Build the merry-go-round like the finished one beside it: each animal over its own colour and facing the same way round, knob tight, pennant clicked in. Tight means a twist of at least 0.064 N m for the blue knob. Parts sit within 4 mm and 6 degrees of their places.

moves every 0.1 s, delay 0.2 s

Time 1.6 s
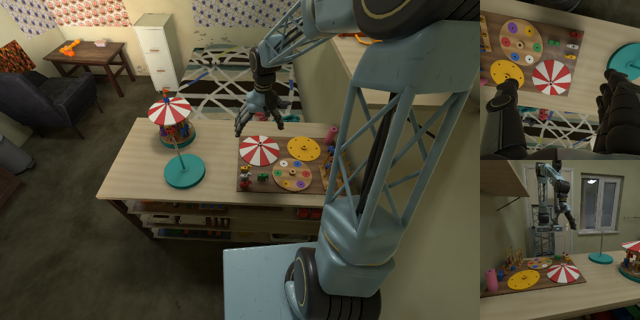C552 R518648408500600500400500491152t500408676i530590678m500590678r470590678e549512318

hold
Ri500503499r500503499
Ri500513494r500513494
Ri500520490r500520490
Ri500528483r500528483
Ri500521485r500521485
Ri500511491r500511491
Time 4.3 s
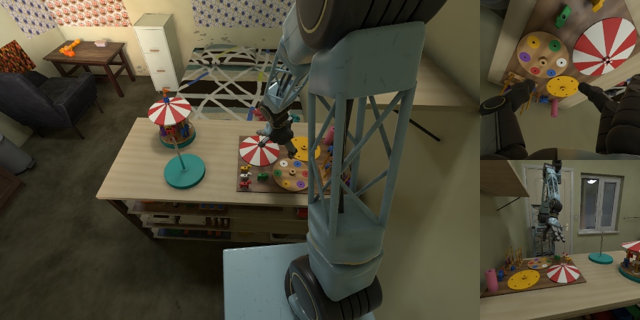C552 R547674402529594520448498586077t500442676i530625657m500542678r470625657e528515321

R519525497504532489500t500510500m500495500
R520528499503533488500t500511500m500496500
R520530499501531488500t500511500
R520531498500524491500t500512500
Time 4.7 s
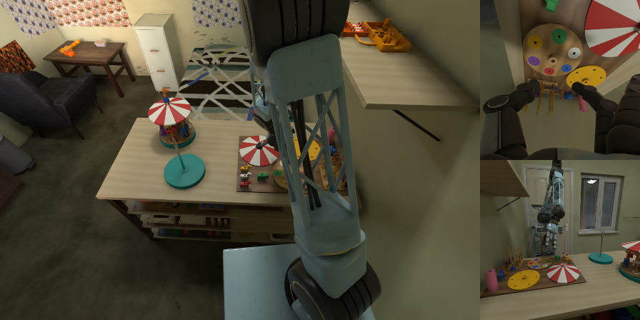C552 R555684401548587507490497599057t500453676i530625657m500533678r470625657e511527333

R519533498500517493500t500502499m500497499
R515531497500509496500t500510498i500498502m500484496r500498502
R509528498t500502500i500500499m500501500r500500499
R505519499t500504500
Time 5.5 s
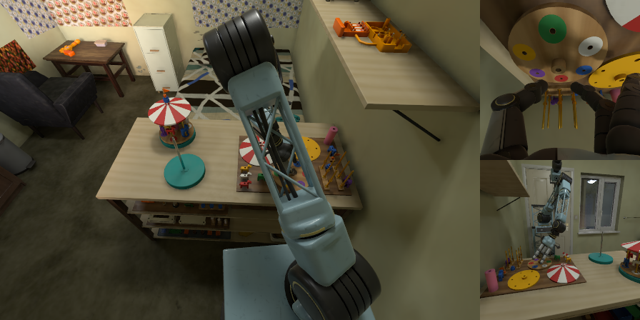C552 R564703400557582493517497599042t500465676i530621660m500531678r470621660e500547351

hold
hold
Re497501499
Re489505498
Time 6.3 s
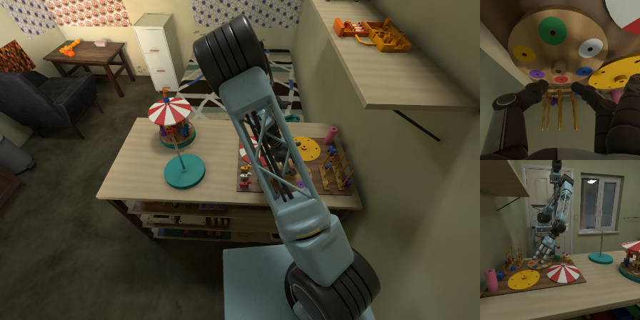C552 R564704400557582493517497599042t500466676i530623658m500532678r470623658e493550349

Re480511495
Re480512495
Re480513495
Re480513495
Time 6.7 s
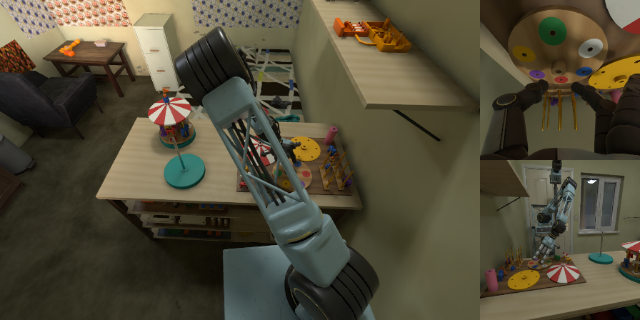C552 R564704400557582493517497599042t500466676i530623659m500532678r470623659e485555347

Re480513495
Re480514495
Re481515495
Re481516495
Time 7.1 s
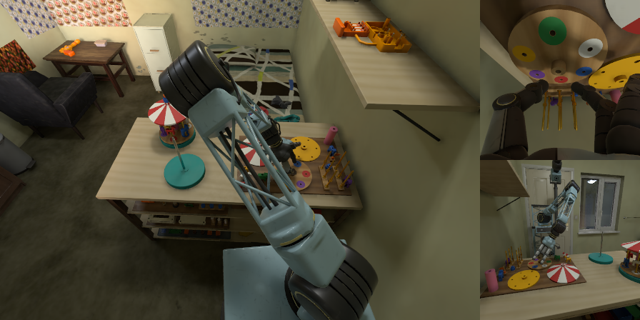C552 R564704400557582493517497599042t500466676i530623659m500532678r470623659e477560345

Re482516495
Re482517495
Re482518494
Re482519494
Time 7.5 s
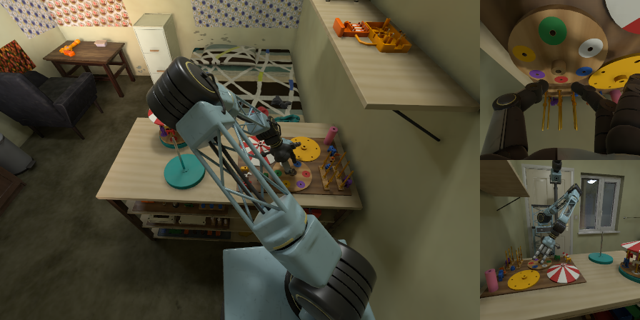C552 R564704399557582493517497599042t500466676i530623659m500532678r470623659e469567343

Re482520494
Re482521495
Re482522494
Re482524494
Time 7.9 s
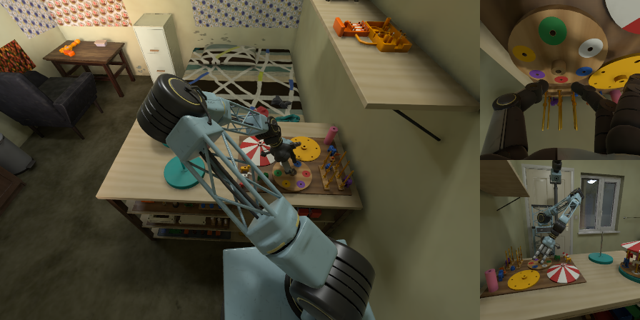C552 R564704399557582493517497599042t500466676i530623659m500532678r470623659e461575340

Re483525494
Re483527494
Re483529493
Re484529493
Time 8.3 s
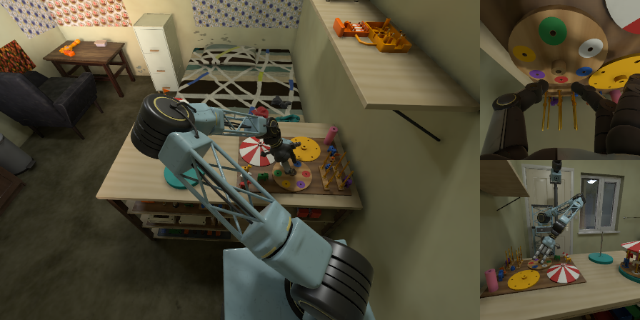C552 R564704399557582493517497599042t500466676i530623659m500532678r470623659e454586337

Re484532493
Re485534493
Re486536493
Re487539493
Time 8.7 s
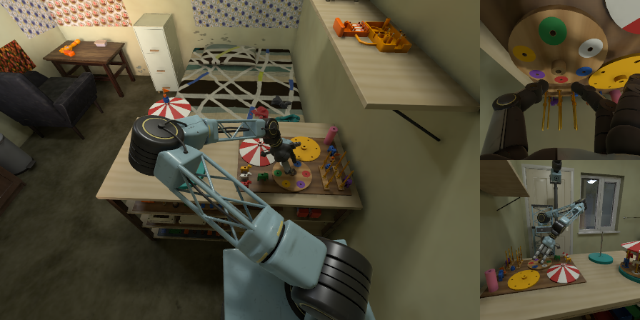C552 R564704399557582493517497599042t500466676i530623659m500532678r470623659e447599334

Re489538493
Re490539492
Re492543493
Re493545493
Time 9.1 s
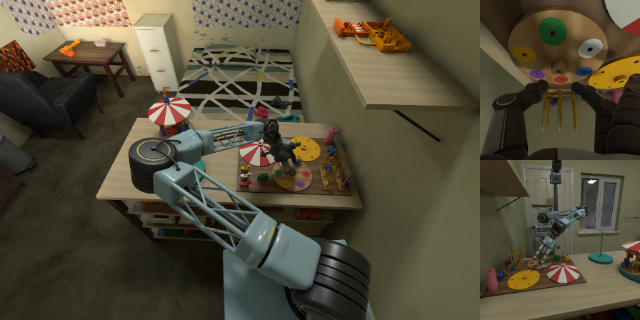C552 R564703399557582493517497599042t500466676i530623659m500532678r470623659e442615331

Re496546493
R500501500e498547493
Re500543494
Re501530496
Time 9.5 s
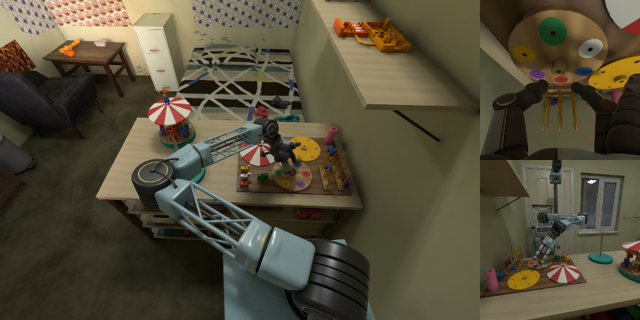C552 R564704399557582493517497598042t500466676i530623659m500532678r470623659e440635327

hold
hold
hold
hold
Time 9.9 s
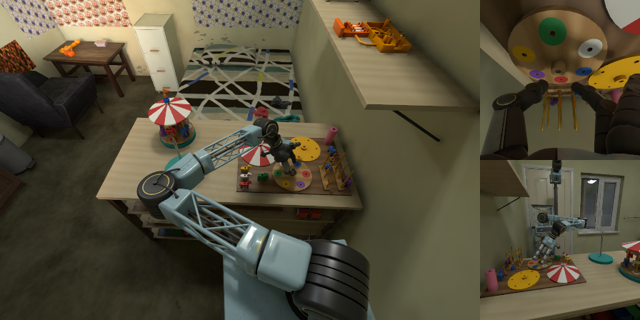C552 R564704399557582493517497598042t500466676i530623659m500532678r470623659e440643326

R501507499
R501515498
R501519498e501510499
R500518499e501510499
R500514499e501509499
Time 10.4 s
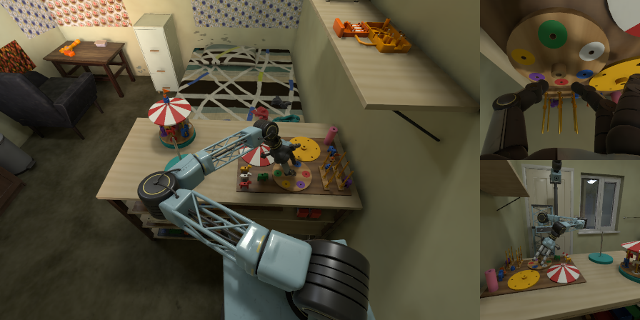C552 R565708399557582492517497598042t500466676i530623659m500532678r470623659e440645326

R500509500t500502500i500502498m500499500r500502498e500504499
R500504500t500506500m500496500e501503500
hold
Rt500505500m500496500
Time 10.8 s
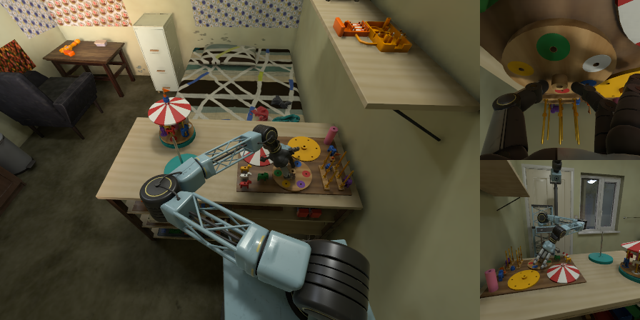C552 R565713399557582493517497598041t500467676i530622659m500531678r470622659e441647326

Rt500506500m500496500
Rt500501500m500496501
Rm500496500
Rm500495500
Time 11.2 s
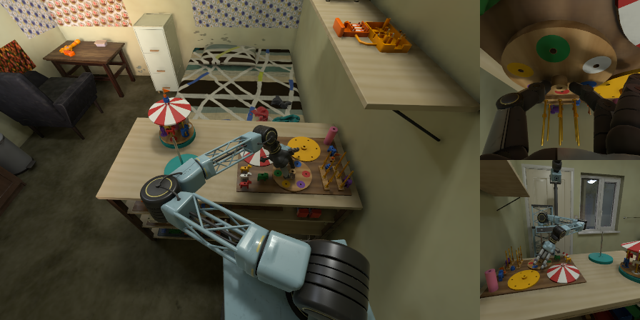C552 R564713399557582492517497598031t500472676i530622659m500526678r470622659e441647326

Rm500494500
Rt500502499m500499499
Rt500514495i500501499m500483493r500501499
Rt500525490i500497502m500467484r500497502
R500499500t500532486i500493505m500456476r500493505
R500490500i500492506r500492506
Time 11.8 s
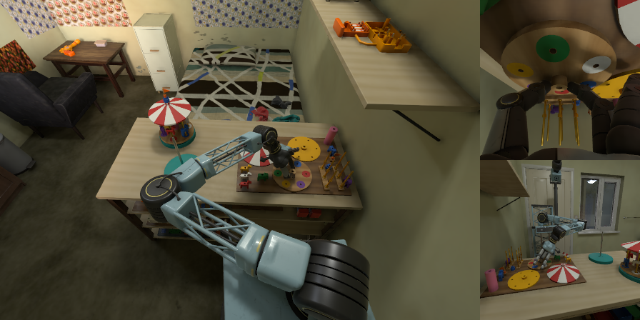C552 R565713399557582492517497598025t500473676i530621660m500522677r470621660e441647326

R499479499i500495504r500495504
R494466498i500498501r500498501e495482496
R488457497500499500500e492478491
R478453495500498500500e488477482
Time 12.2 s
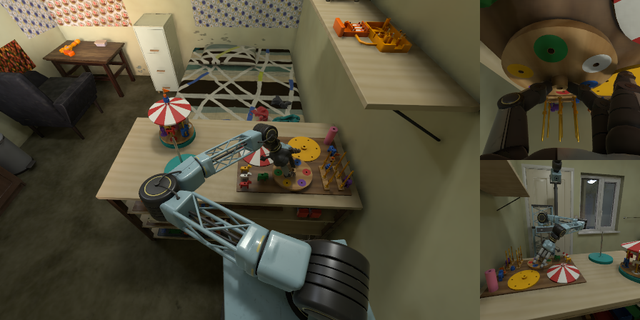C552 R564708398557582493517497598023t500475675i530609670m500521677r470609670e440643325

R469456491500498500500i500502498r500502498e485480473
R459461490500497500500e483482465
R452466488499496500500e481483457
R447470486499495500500e482487452
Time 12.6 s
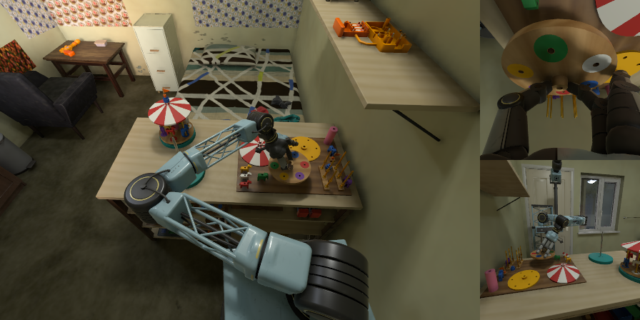C552 R553689396557582495514496599023t500475675i530603673m500521677r470603673e433633314

R444475485499495500500e484490450
R441480485500495499500e487494449
R440484486500495500500e488496447
R439486485499494500500e492496452
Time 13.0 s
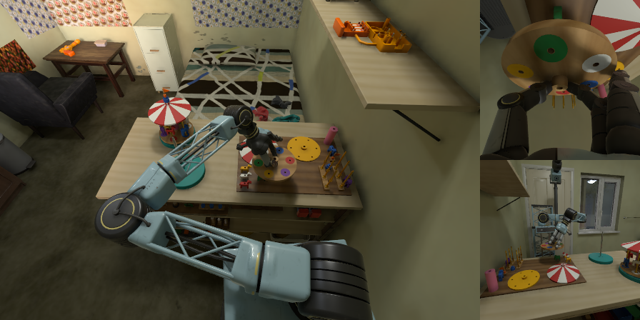C552 R531677390557582499507497600023t500475675i530603673m500521677r470602674e426629292

R440488485499494500500e494496453
R439491485500495500500e497500456
R438492485500496500500
R439494485499496501500e499499465
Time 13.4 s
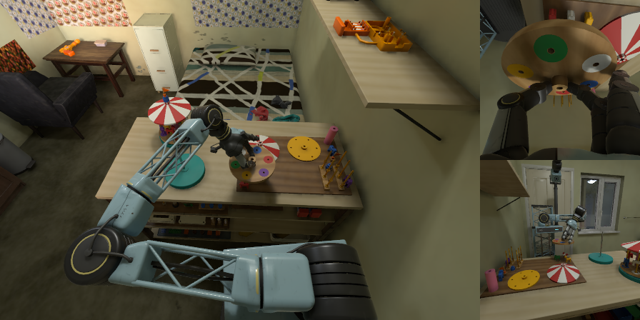C552 R505670383557582504498497600023t500475675i530603673m500521677r470602674e424627271

R439496485499497501500e501502470
R438494486e501502476
R438493486e501496479
R439497485e501497483
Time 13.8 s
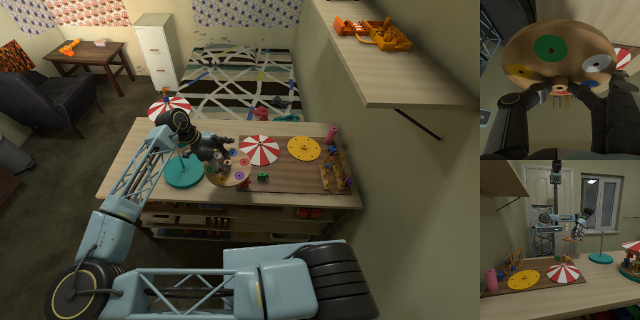C552 R479669376557582507493497600023t500475675i530603673m500521677r470602674e424629257

R440495485e501495488
R446495487e501496491
R453496489e500496495
R462498491e500496498
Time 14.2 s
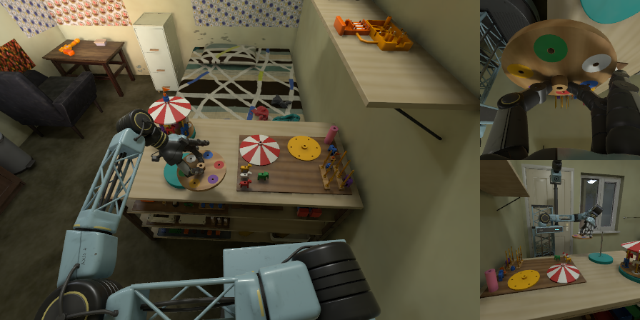C552 R454666370557582507493497600023t500475675i530603673m500521677r470602674e425626251

R471498493e500498499
R481499497
R489500498
R495499499
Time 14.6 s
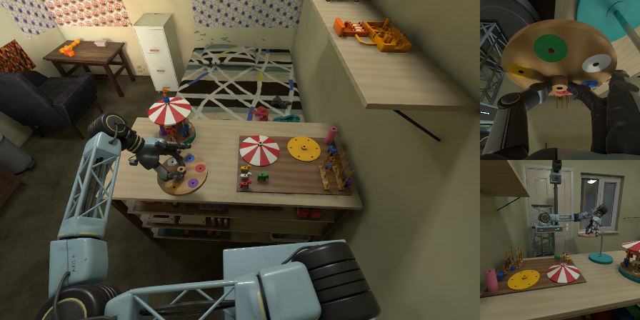C552 R438665366557582507493497600023t500475675i530603673m500521677r470602674e425626250

R498499500
hold
R500499500
hold
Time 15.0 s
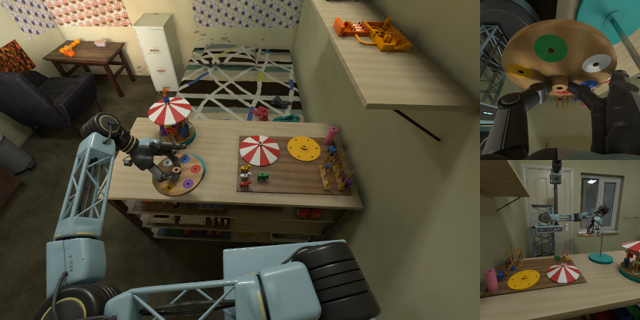C552 R436665366557582507493497600023t500475675i530603673m500521677r470602674e425626251

hold
R500489502
R499477505500499500500e498489505
R498463511e499482514
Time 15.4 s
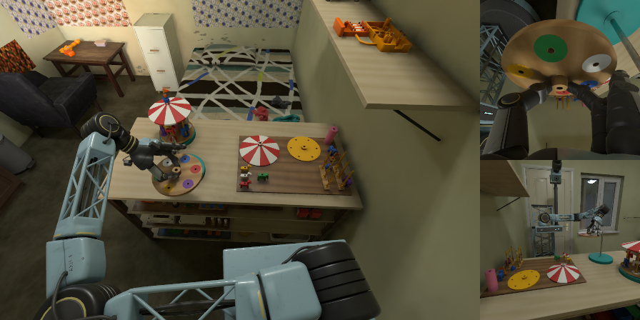C552 R436665366557582506493497600023t500475675i530603673m500521677r470602674e425625251

R496455517e499475522
R494455528500500501500e500471532
R492462538e501473543
R490477548e504469550
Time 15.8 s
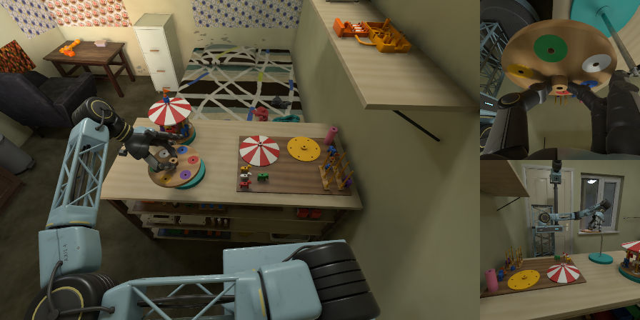C552 R435650371557582507492497600023t500475675i530603673m500521677r470602674e424616260

R488491553e507474551
R489502549e507489549
R490509543501499501500e506500542
R492514531e504506530
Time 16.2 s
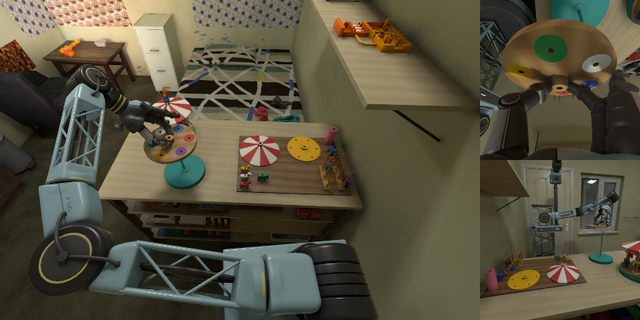C552 R430641392556582507492497600023t500475675i530603673m500521677r470602674e426606282

R495516520
R498513509
R499508503
R500504500
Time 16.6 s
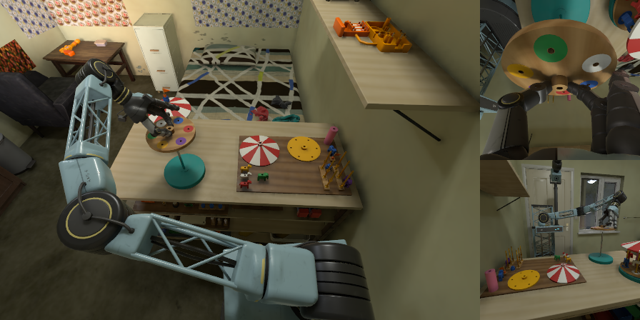C552 R427647404556583507492497600023t500475675i530603673m500521677r470602674e428608292

hold
R501501500
hold
R500499499
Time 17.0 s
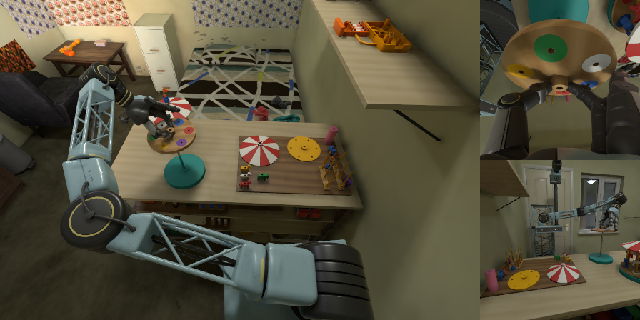C552 R427649404556583508492496600023t500475675i530603673m500521677r470602674e428609291

hold
hold
hold
R501499500
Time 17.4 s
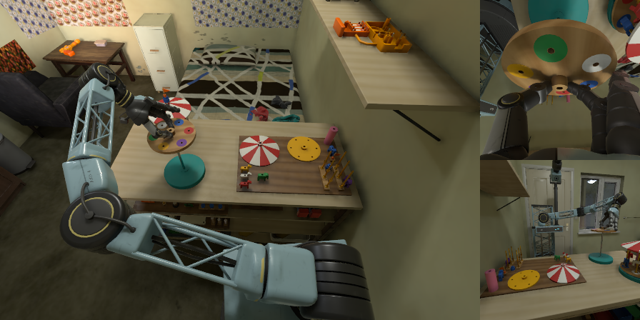C552 R426649404556583508492496600023t500475675i530603673m500521677r470602674e427609291

R501498500
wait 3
R501500500
R501503499
R501504499
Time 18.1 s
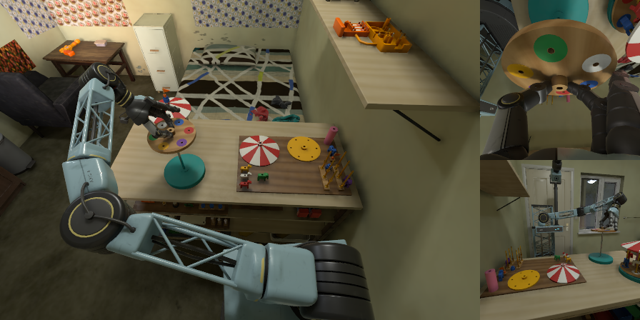C552 R427649404556583508492496600023t500475675i530603673m500521677r470602674e427609291

R501504500
R501504500
R500504500
R500504500
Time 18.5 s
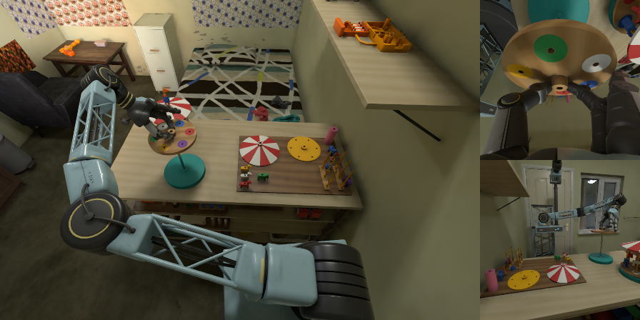C552 R427651404556583508492496600023t500475675i530603673m500521677r470602674e427610291

R500504500
R500504500
R500504499e499505500
R500504500e499507501
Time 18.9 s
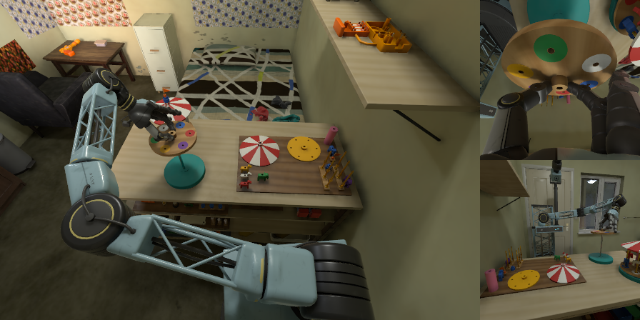C552 R427653404556583508492496600023t500475675i530603673m500521677r470602674e427611291

R500506500e499506501
R500499500e500498501
Re500496501
hold
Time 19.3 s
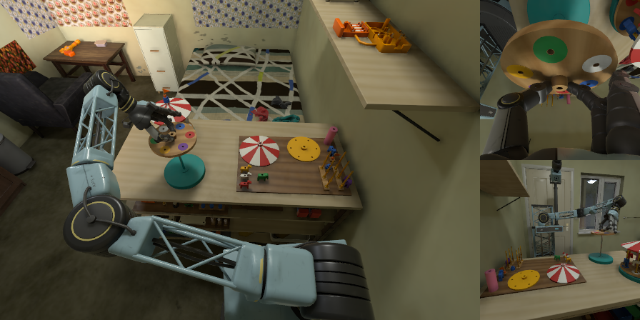C552 R427655404556583508492496600023t500475675i530603673m500521677r470602674e427612290

hold
hold
hold
hold
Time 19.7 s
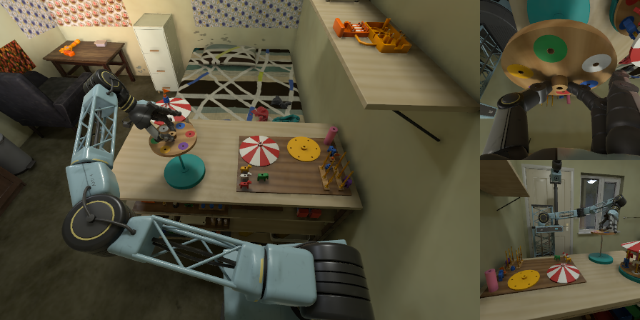C552 R427654404556583508492496600023t500475675i530603673m500521677r470602674e427612291

R500500502
hold
R499500501
R499501499500501501500
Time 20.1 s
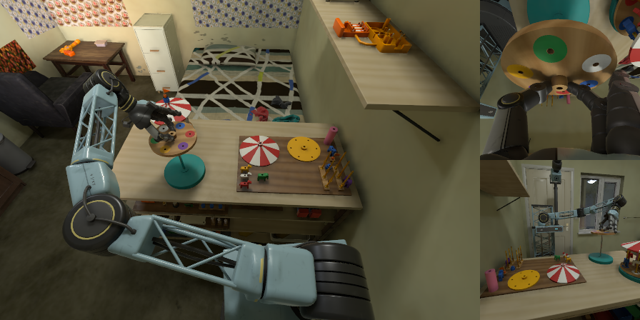C552 R427654404556583508492496600023t500475675i530603673m500521677r470602674e427612291

R499501498
R501501497500500500500
R502501497
R503500499
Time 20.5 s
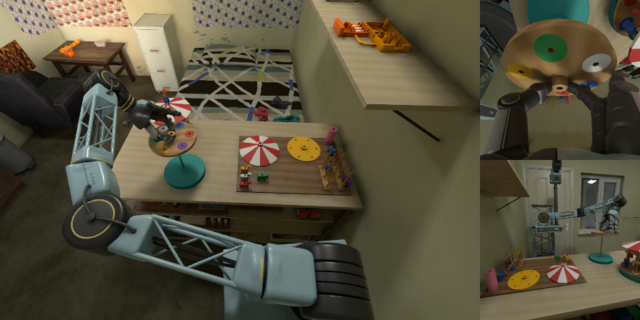C552 R426654403555583507492496600023t500475675i530603674m500521677r470602674e427612291

R503499500
R503499501
R502499502
R501499503
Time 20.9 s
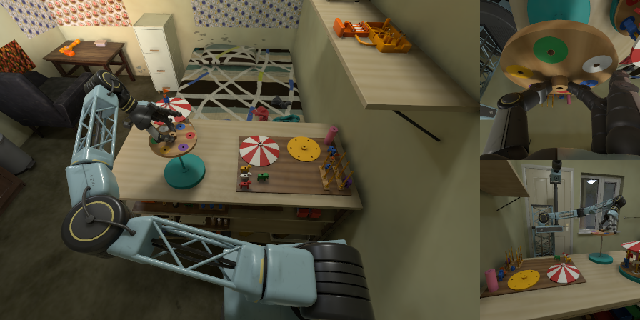C552 R427654403555583508492496600023t500475675i530603673m500521677r470602674e427612290

R500499502
R499500501
R499501500
R500502499
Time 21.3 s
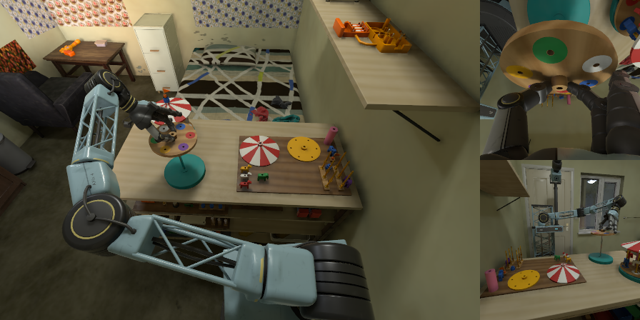C552 R427655404555583507492497600023t500475675i530603673m500521677r470602674e427611291

R501502499
R501501500
R500500500
hold
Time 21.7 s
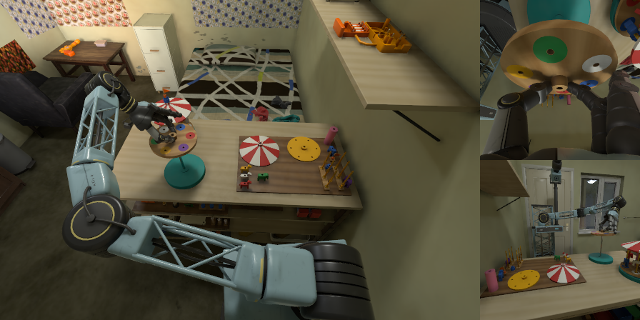C552 R427656404555583508492496600023t500475675i530603673m500521677r470602674e427612290

hold
R500510500
R500520500e498515500
R500528500500500499500e498520499
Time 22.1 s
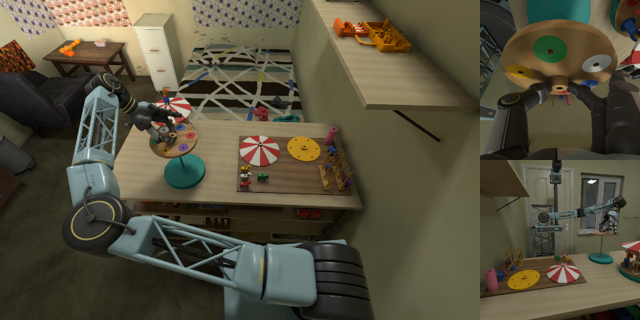C552 R427657404555583508492496600023t500475675i530603673m500521677r470602674e427613290

R500530500
R501532500
R500530500501500500500
R500531500
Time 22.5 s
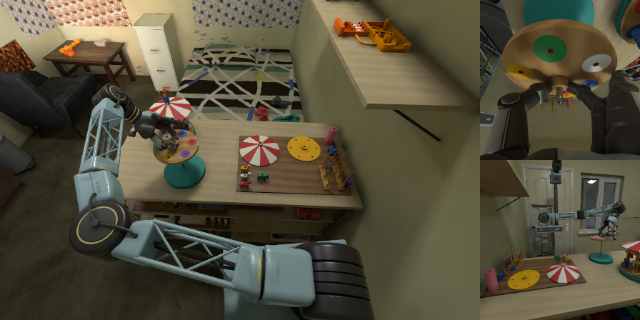C552 R427670404556582507492496600023t500475675i530603673m500521677r470602674e426620290

R500531500500500499500e499520499
R500531500
R500532500e501521498
R500531500501499500500
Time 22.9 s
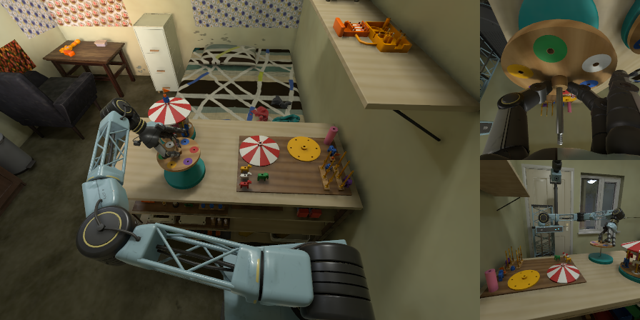C552 R427684404557582508492496600023t500475675i530603673m500521677r470602674e426627290

R500531500501499499500
R500532500
R500530500e501518502
R500527500500500500500e502519501
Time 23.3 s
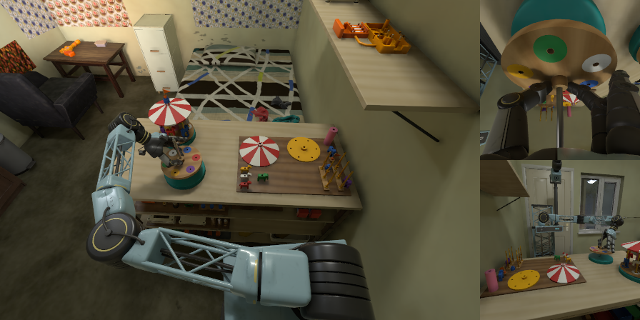C552 R427698404558581509491495600023t500475675i530603673m500521677r470602674e426636289

R499522500
R500512500
R500507500t500523491i500503498m500466483r500505497
R500503500t500508498i500502499m500487496r500502499
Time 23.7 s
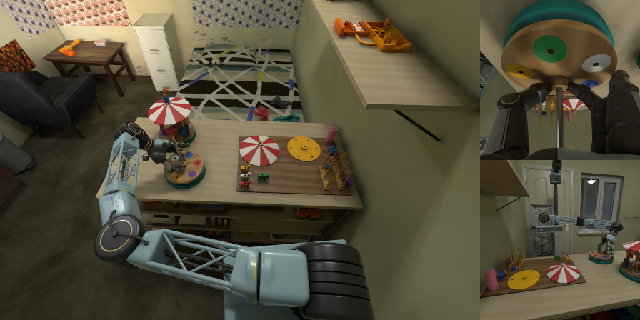C552 R426707404558581509491496600023t500475675i530603673m500521677r470602674e427641290

R500501500500499500500t500499500i500501500m500499500r500501500
Rm500501500
Rt500499500
Ri500499500r500498501
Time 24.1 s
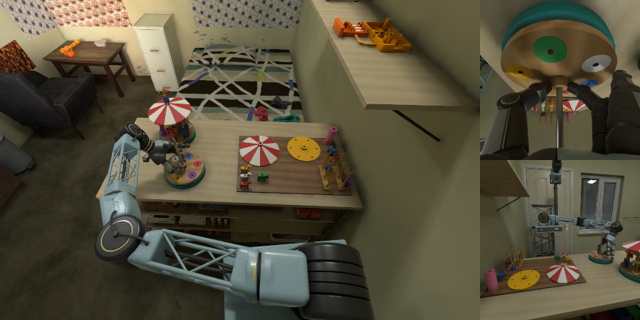C552 R426708404558581509491496599027t500473676i530603673m500523678r470602674e427641290

Rt500497500i500504498m500503500r500503499
Rt500492500i500510494m500508500r500510494
Rt500491500i500515490m500509500r500516489
Rt500490500i500510493m500505500r500511492
R499499499t500492501r500506495
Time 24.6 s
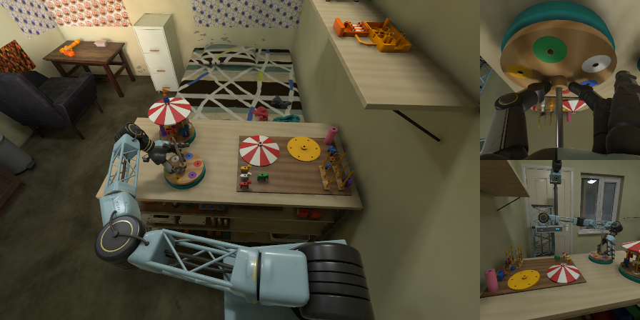C552 R426708404558581509491496599037t500469675i530612668m500530678r470610669e427641290

R494492498t500493501i500505496r500506495
R488482498t500498501i500508492m500499500r500509492
R480468497t500506500m500495500e499484504
R475458496500501500500t500510500m500492500e500480506
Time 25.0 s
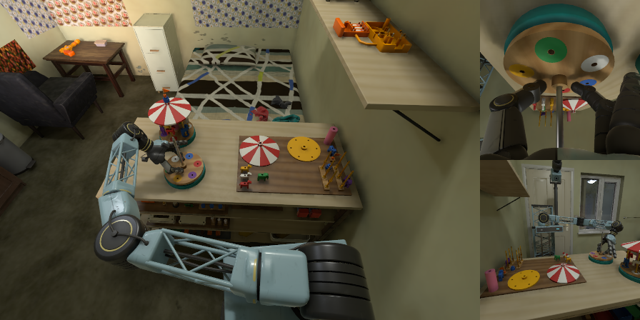C552 R424704403558581509491495599047t500461676i530619662m500531678r470620661e427639290

R471450495500502501500t500512500m500490500e500471511
R470446495500503502500t500512500m500496500e502467512
R472442495500503503500t500505500m500495500e503464513
R476441493500504503500t500505500e504466512
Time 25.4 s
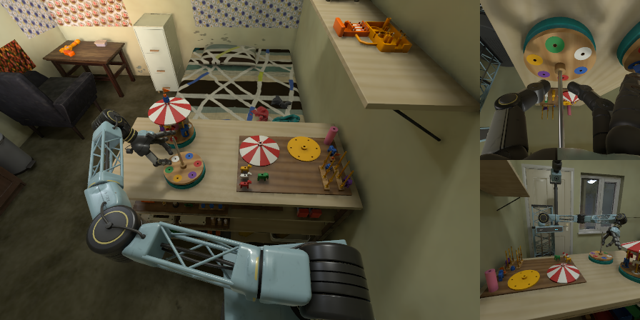C552 R412684401557582508493495600026t500473676i530619662m500523678r470624657e427627294

R483443491500506504500t500503499i500505496m500495499r500499501e504466510
R491446491500506505500t500511496i500502498m500484494r500495505
R503451490500506505500t500502500i500505495m500500501r500501500e504456495
R514456488500506505500t500505499i500503498m500494498r500498502e504449487
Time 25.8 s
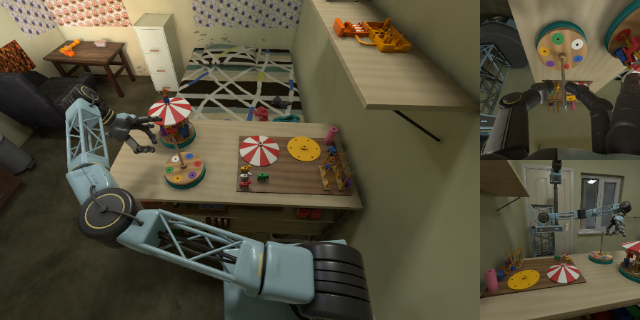C552 R404660398553585505500494600014t500479675i530620661m500516676r470624658e428613297

R528466487500506504500t500497502i500505496m500508503r500502498e503456477
R540476487500506504500i500505496e501469471
R550488487501507505500m500506502e499480468
R557495488501507505500r500503497e500484469
